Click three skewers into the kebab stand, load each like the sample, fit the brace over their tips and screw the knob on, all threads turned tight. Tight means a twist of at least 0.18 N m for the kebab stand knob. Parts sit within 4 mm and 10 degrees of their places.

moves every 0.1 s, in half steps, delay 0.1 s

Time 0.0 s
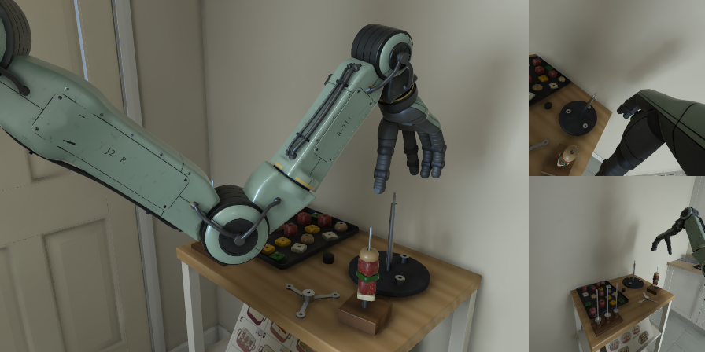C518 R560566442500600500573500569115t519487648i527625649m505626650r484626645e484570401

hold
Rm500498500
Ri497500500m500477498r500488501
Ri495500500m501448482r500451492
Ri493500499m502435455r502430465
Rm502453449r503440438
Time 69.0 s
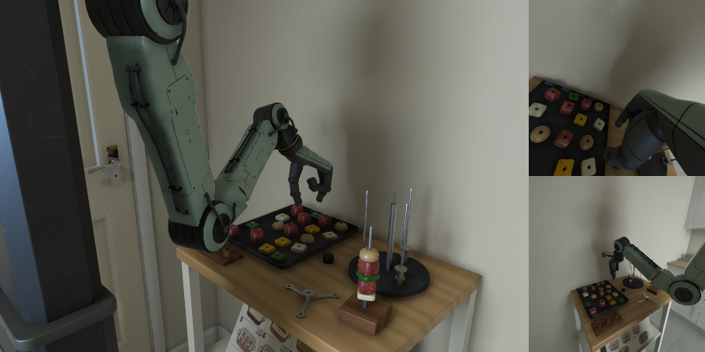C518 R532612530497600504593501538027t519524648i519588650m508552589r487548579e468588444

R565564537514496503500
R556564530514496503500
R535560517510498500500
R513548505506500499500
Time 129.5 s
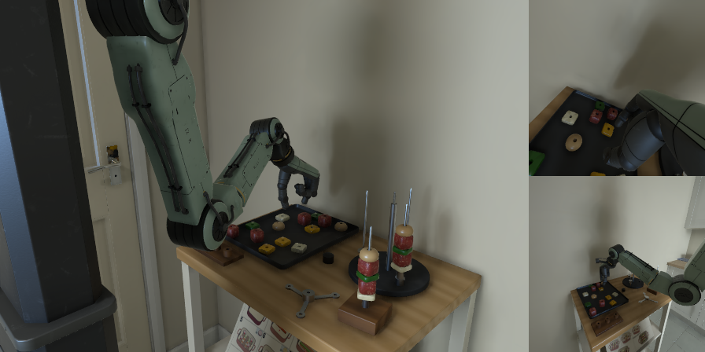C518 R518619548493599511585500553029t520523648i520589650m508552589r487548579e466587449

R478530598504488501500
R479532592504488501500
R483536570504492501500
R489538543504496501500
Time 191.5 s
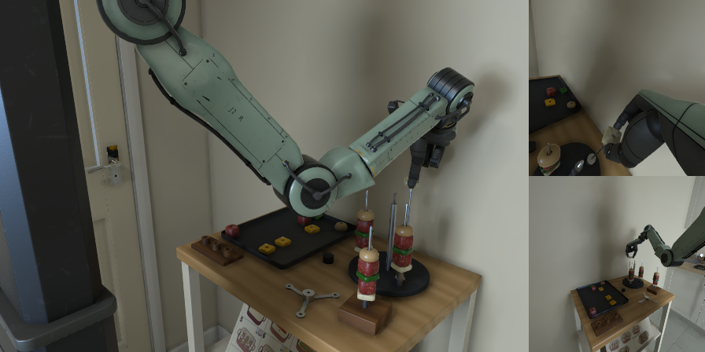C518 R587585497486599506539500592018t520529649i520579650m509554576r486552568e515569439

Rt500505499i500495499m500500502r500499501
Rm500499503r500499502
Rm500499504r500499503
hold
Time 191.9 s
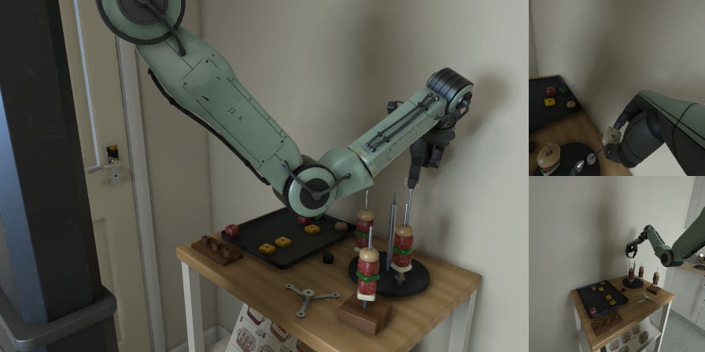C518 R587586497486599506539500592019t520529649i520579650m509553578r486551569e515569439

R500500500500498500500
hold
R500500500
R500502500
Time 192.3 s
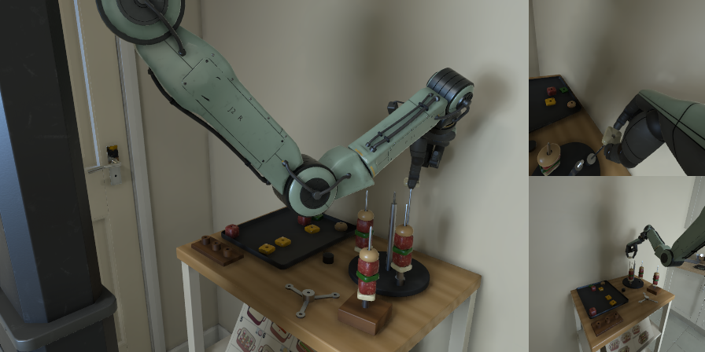C518 R587586497486599506538500592018t520529649i520579650m509553580r486550571e515569439

R500510500
R500520500
R502530500501502502500
R502536500501502504500
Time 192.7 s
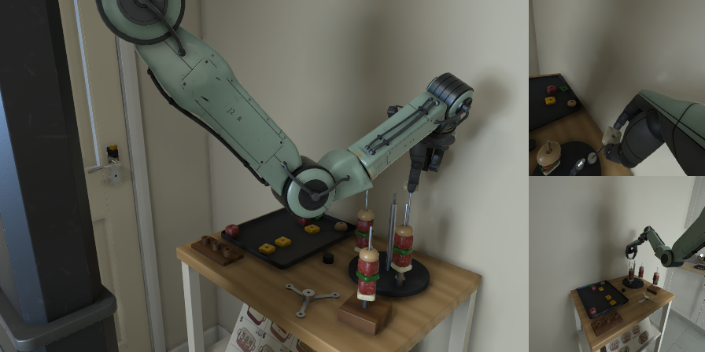C518 R587590497485599506539500592018t520529649i520579650m509553580r486550571e514569439

R502544499502500507500
R502550499504500507500
R502554499504500507500
R502554500504500507500r500500501
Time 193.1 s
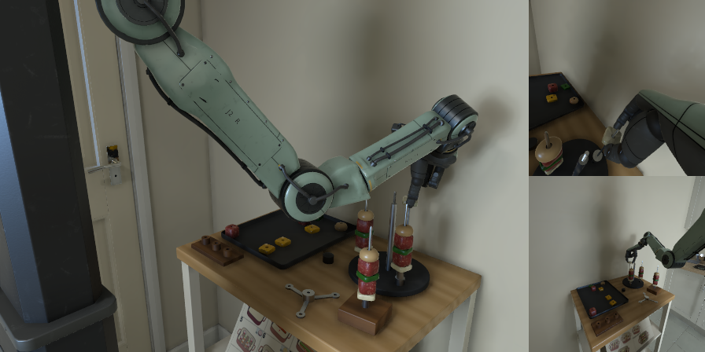C518 R587601497479597509539500592018t520529649i520579650m509553580r486550571e513570438

R502554499502500507500i501494499
R502552499502500507500t501507499i501493499r501500500
R502552500t501508498i501492498m500500499r500500498
R500552500t501510498i501491498m500500498r500501497
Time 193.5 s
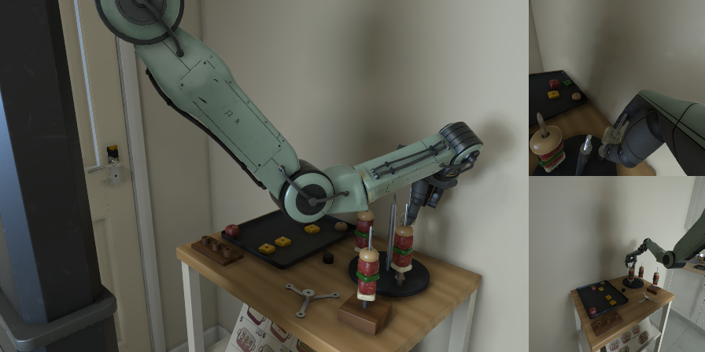C518 R587613497474596510539500592018t521529649i520579650m509553580r487550571e514570437

R498554500t500511498i501491498m500501497
R500554500t500510498i501492498r500501498
R500550500t500508498i501493498
R500542500t500509498i501491498
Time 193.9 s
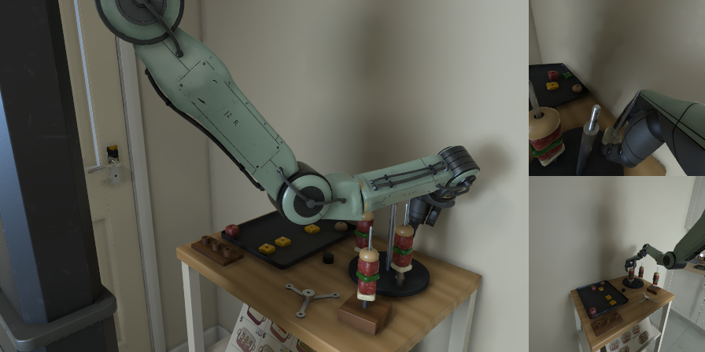C518 R587624497474596510539500592018t521529649i520578650m509554577r486552568e513571436

R500524500t500508499i501493499m500500499
R500506500t500507499i501494499
Rt500506499i501495499m500499501r500499501
Rt500507499i501494499
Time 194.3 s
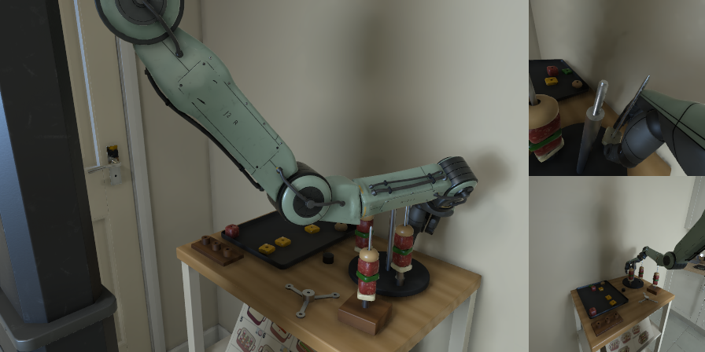C518 R587627497474596510539500592019t521529649i521579650m509554577r486551568e513571436

Rt500504499i500496499
Rt500501500i500499500m500501500r500501500
Rt500499500i500501500m500501499r500501499
hold
Rt500499500m500500499
Rt500499500i500501500
Rt500497500i500503500
Rt500493500i499509500m500499504r500499503
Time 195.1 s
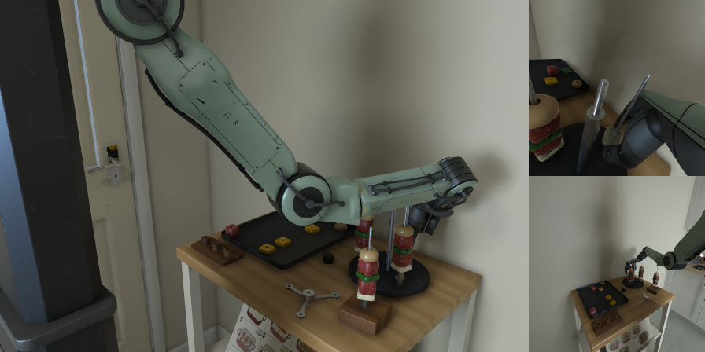C518 R587628497474596510539500592023t520526649i520582651m509554576r486552568e512571436

Rt499495500i499507500m499498508r500499506
Rt499498500m499498509r500499506
Rt499502500m499500507r500499507
Ri500500499m500500503r500499505
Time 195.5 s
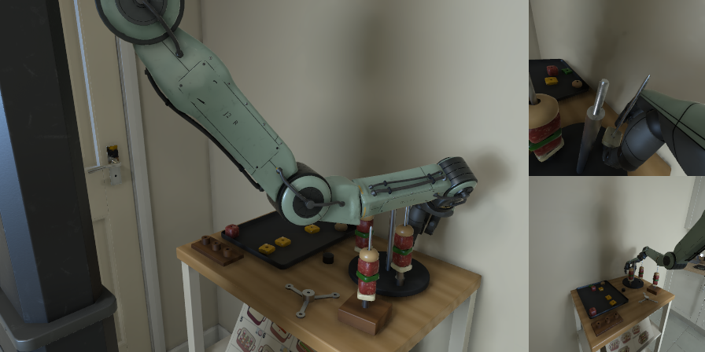C518 R587628497474596510539500592029t520522649i519589651m508552585r486550575e512571436

R502498499m500500503r500498505
R518486492m500500503
R532468485
R530444487m500501502
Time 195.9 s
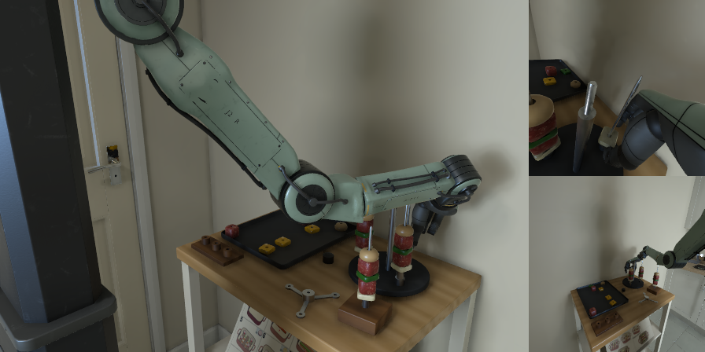C518 R591624496475596510539500592028t519524649i520589650m508552589r486548579e516569436

R516422492500502500500
R502408499
R491400502499502498500
R484398506499504498500
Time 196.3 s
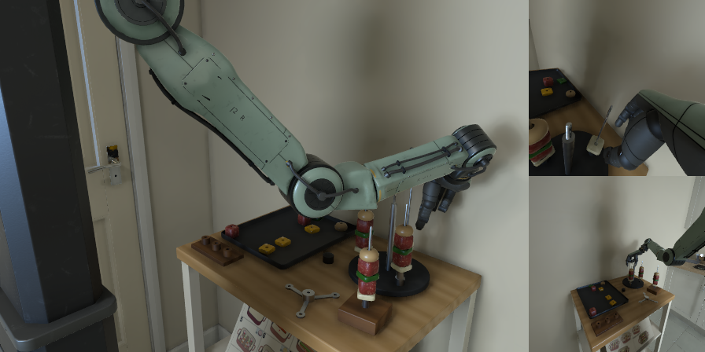C518 R593604495476597511540500591028t519524649i520589650m508552589r486548579e517568436

R475402508498504500500
R456416520498506500500
R437432532499508498500
R418460540497508495500
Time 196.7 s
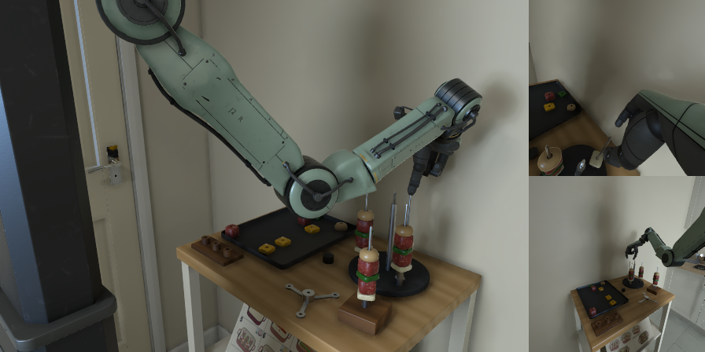C518 R584586499479597511545499589028t519524649i520589650m508552589r486548579e513570439

R407486545497510495500
R404508546497510497500
R407520545495510497500
R409528543495510495500
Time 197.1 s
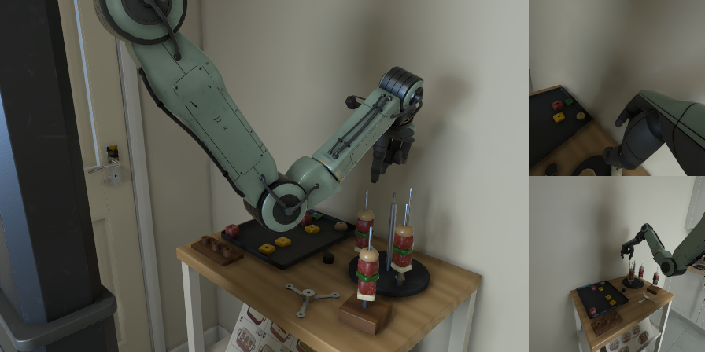C518 R563586508485598509552500585028t519524649i520589650m508552589r486548579e498579442

R411532544497510495500
R409534543497510497500
R409536542497510495500
R411538542497508495500
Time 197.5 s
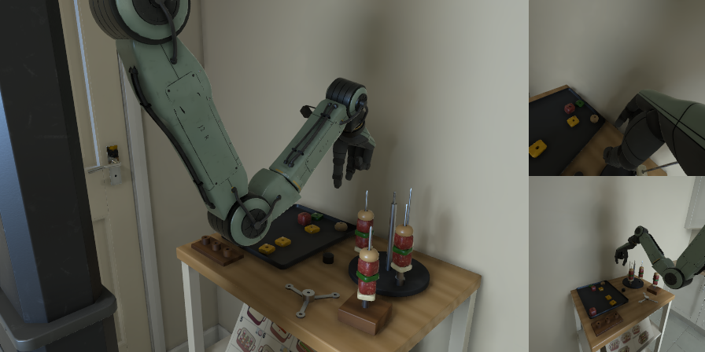C518 R543593518490599508559500580028t519524649i520589650m508552589r486548579e481586441

R412538540497508497500
R410538538497508497500
R410538538497508495500
R410540538497506495500
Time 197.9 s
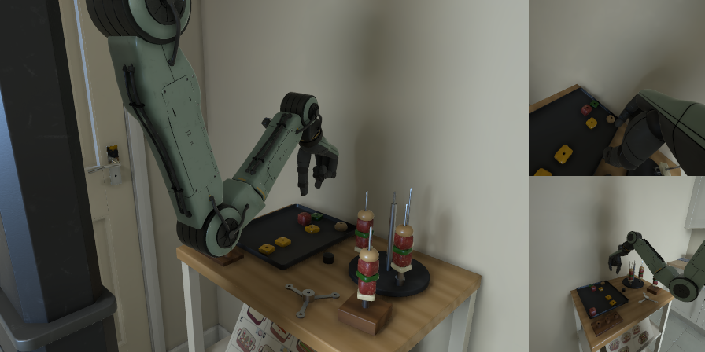C518 R524602527494600505565500576028t519524649i520589650m508552589r486548579e468589438

R411540536497506497500
R411542534499506498500
R412542532499506498500
R410544529497504497500
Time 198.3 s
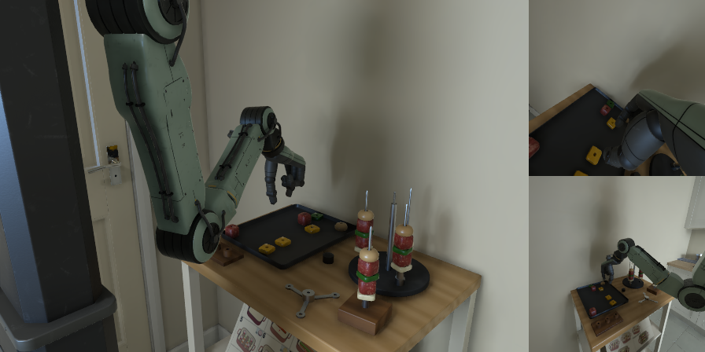C518 R504611534497600503568500573028t519524649i520589650m508552589r486548579e460591435

R410544531499504498500
R410546529498504500500
R415546528498504500500
R421544528499504498500
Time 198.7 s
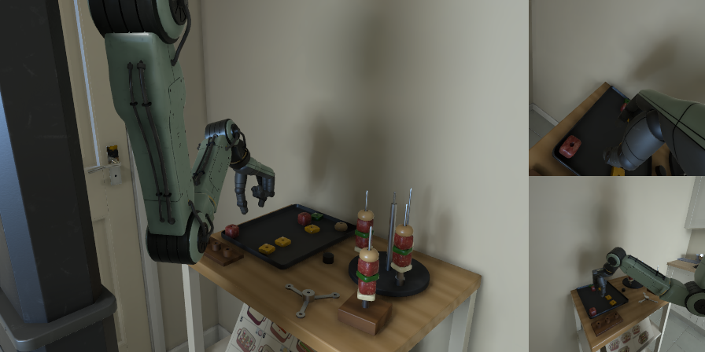C518 R484621541499600501571500571028t519524649i520589650m508552589r486548579e455591435

R432542524499504498500
R455542516
R478538507
R494524501
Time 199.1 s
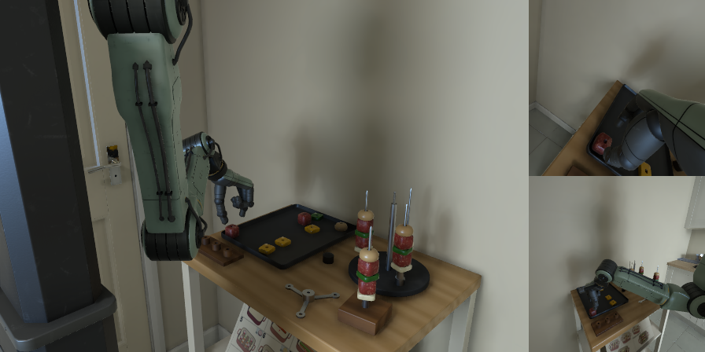C518 R473631544500600500572500569028t519524649i520589650m508552589r486548579e453591436

hold
R500500500
hold
hold
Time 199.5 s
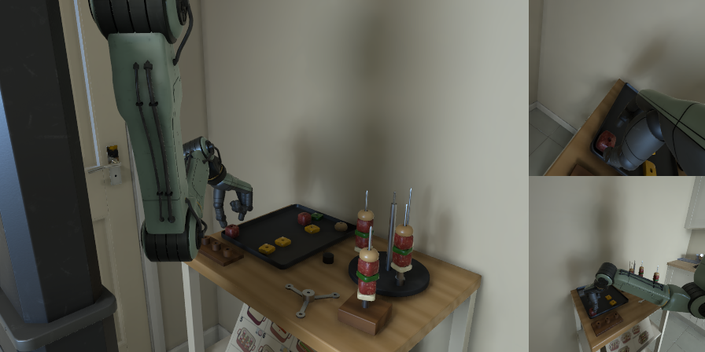C518 R473632544500600500572500569028t519524649i520589650m508552590r486548579e453591436

hold
hold
R500512498
R500524498498502500500
R500528500
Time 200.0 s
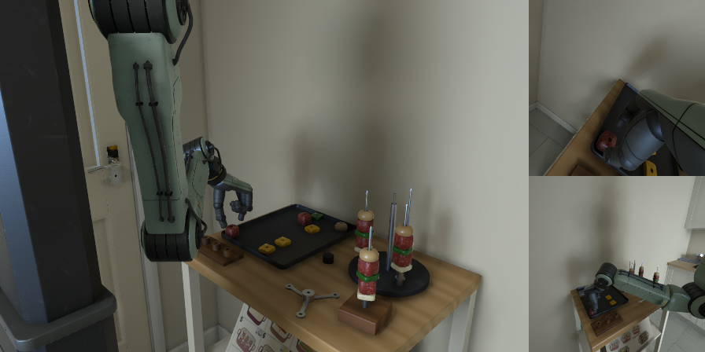C518 R473634544500600500572500569028t519524649i520589650m508552590r486548579e453591435

R500524502
R500514500
hold
hold
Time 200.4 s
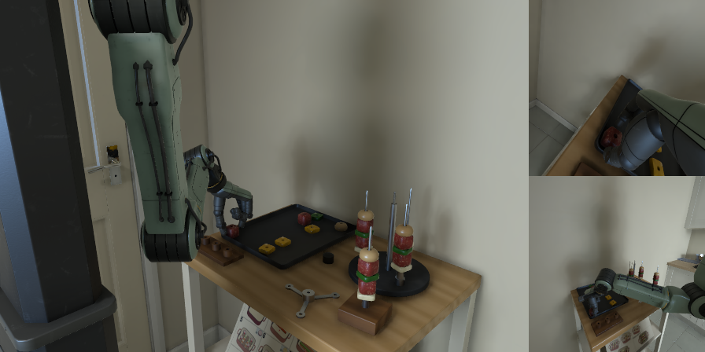C518 R473638544500600500573500569028t519524649i520589650m508552589r486548579e453591435

Rt500502500i500499500
Rt500505500i500496500
Rt500505500
Rt500505500i500496500
Rt500505500i500496500
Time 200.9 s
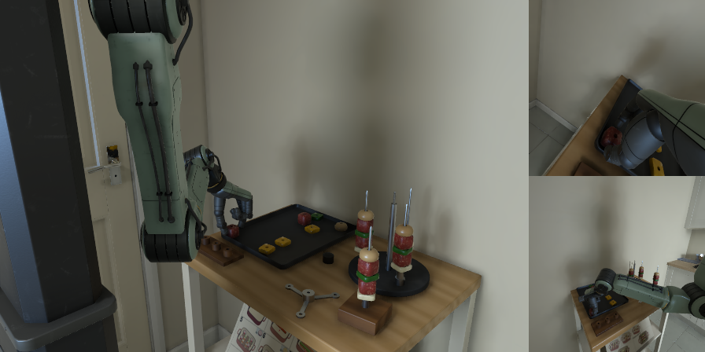C518 R473638544500600500573500569022t519528649i520586650m508552589r486548579e453591435

Ri500496500
Rt500505500i500496500
Rt500505500i500496500
Rt500501500i500501500
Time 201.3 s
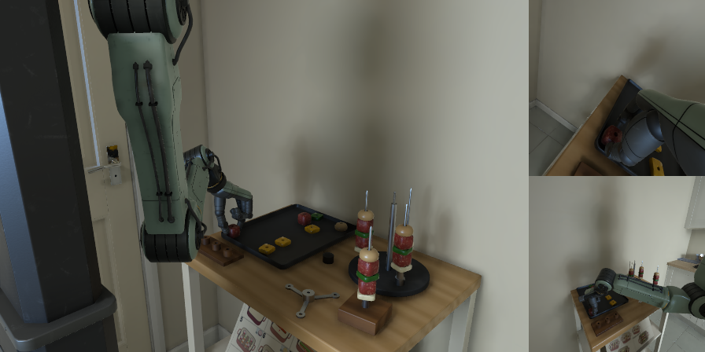C518 R473637544500600500573500569016t519532649i520582650m508552590r486548579e453591435

Rt500504498i500496499m500500499r500500499
Rt501509497i501492498m500500496r500500497
Rt501511497i502488498r500500496
Rm500500496
Rm500500496r500500497
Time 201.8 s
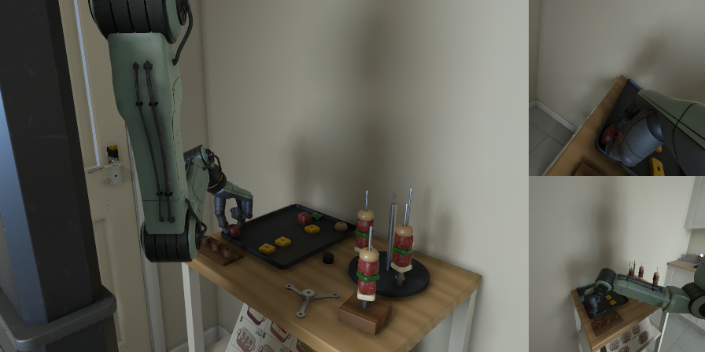C518 R473638544500600500573500569014t520534648i520581650m508553586r486548576e453591435

Rt501510498m500500496r500500497
Rm500500496r500500497
Rm500500496r500501497
R500496498m500500496r500501497
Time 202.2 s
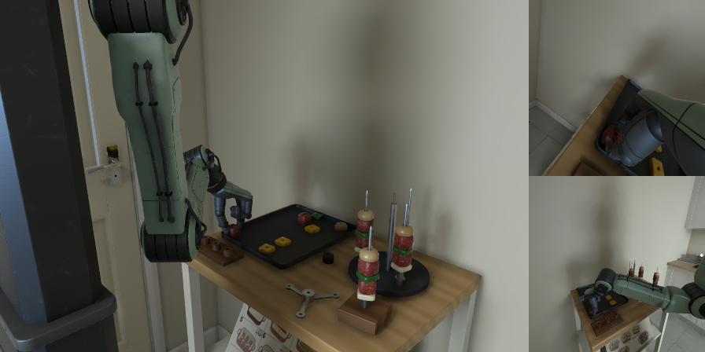C518 R473637544500600500573500569014t520534648i521580650m508553581r486548573e453591435

R505476497
R514454495m500501497r500501497
R537442484
R562438474
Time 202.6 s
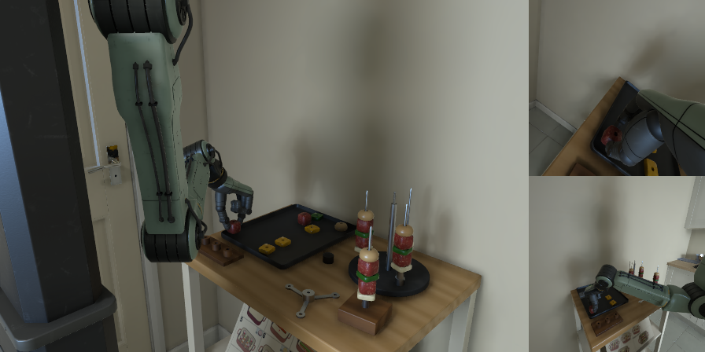C518 R476631543500600500573500569014t520534648i521580650m508553577r486550569e454591435

R578440468r500502499
R585444465500498500500
R587450464500498500500
R587452464500498500500
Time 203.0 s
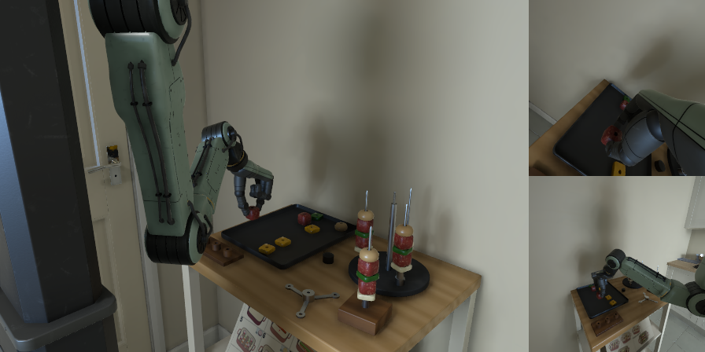C518 R493618536500600500572500570014t520534648i521580650m508554576r486552568e457591433

R587454464500498500500
R589456464499496498500
R590458462499496498500
R590456462500496500500
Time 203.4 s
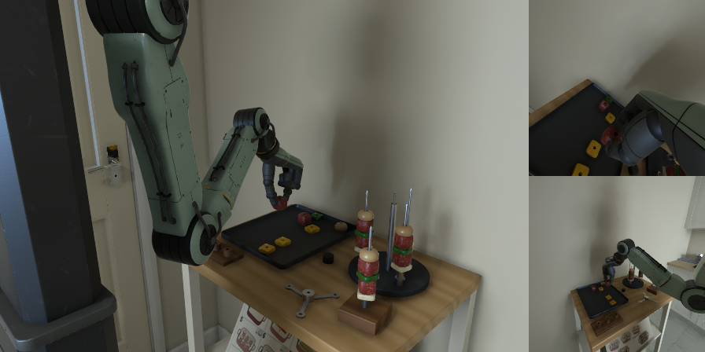C518 R513608528500600500570500572014t520534648i521580650m508554576r486552568e462591435

R590458462498496500500
R590458462499496498500
R590460462499494498500
R592460461498494500500
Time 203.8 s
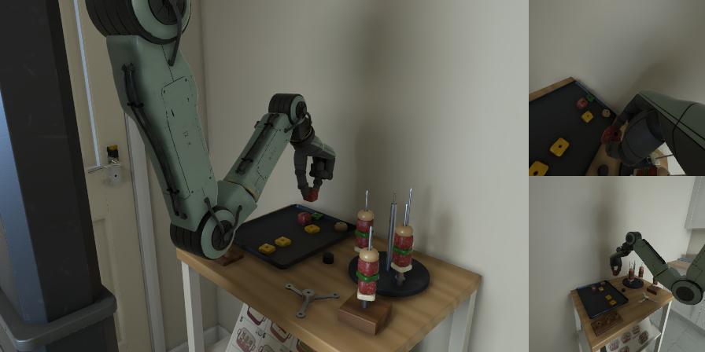C518 R533598519500600500567500574014t520534648i521580650m508554576r486552568e472588439

R592460461500496500500
R592460463500496498500
R590460462499494498500
R590460460498494500500
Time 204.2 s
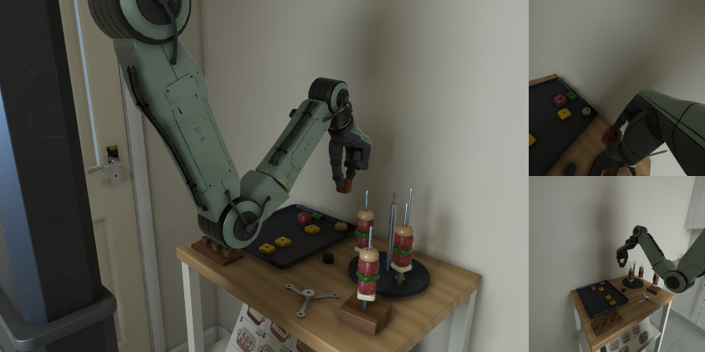C518 R553589511500600500564500577014t520534648i521580650m508554576r486552568e486584443

R592462461500494500500
R594462463500494498500
R592466463500494500500
R587472464500494500500
